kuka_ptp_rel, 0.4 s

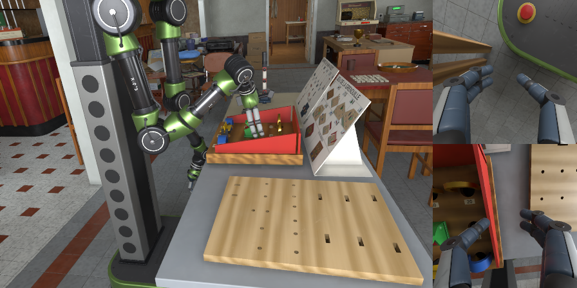R joints -15 1 129 33 -104 115, 457 -79 898, 25 -6 -97, 0 -100 6, 51, tips 0 -35 146, 12 33 146, -12 33 147. L joints 60 -8 38 -15 -60 -34, 126 281 381, 22 -11 -97, -93 -34 -17, 40, tips 0 29 146, 12 -28 147, -12 -28 147. Torso joints 560. Base. Camera 499 -1061 1284, -18 90 -40, 98 17 -7

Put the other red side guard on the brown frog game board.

R: PTP_REL {A1 12.82, A2 -3.59, A3 8.07, A4 5.25, A5 -2.90, A6 -10.64}
R: GRIP(58.9)
L: PTP_REL {A1 -0.06, A2 0.09, A3 -0.14, A4 0.01, A5 0.02, A6 0.05}
L: GRIP(40.1)
